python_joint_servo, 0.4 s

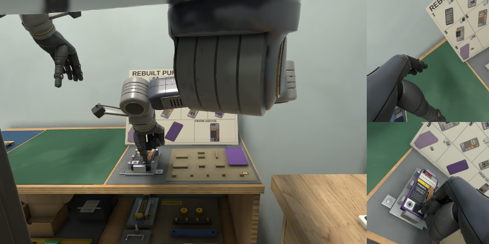R joints 22 77 -100 109 37 -85 92, 449 -21 44, 0 0 -100, 100 1 0, 0, tips 21 44 81, 18 47 124, 6 44 74, -10 40 66, -22 38 60. L joints 52 99 -64 107 76 -91 53, 489 190 271, 0 0 -100, -100 0 0, 96, tips 15 12 123, 21 -106 124, 4 -106 125, -13 -107 122, -28 -104 102. Torso joints 581. Base. Camera -192 -174 362, 95 6 -31, 5 -100 -3
right.servo_j([0.383, 1.346, -1.749, 1.899, 0.645, -1.477, 1.605])
right.gripper.move(0.000)
right.move_thumb(0.021, 0.044, 0.081)
right.move_index(0.018, 0.047, 0.124)
right.move_middle(0.006, 0.044, 0.074)
right.move_ring(-0.010, 0.040, 0.066)
right.move_little(-0.022, 0.038, 0.060)
left.servo_j([0.914, 1.724, -1.119, 1.864, 1.318, -1.583, 0.931])
left.gripper.move(0.096)
left.move_thumb(0.015, 0.012, 0.123)
left.move_index(0.021, -0.106, 0.124)
left.move_middle(0.004, -0.106, 0.125)
left.move_ring(-0.013, -0.107, 0.122)
left.move_little(-0.028, -0.104, 0.102)
torso.move(0.581)
base.move(0.000, 0.000, 0.000)

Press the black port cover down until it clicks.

right.servo_j([0.382, 1.316, -1.780, 1.875, 0.615, -1.451, 1.608])
right.move_index(0.017, 0.048, 0.124)
right.move_ring(-0.010, 0.040, 0.067)
left.servo_j([0.910, 1.723, -1.122, 1.857, 1.317, -1.581, 0.927])
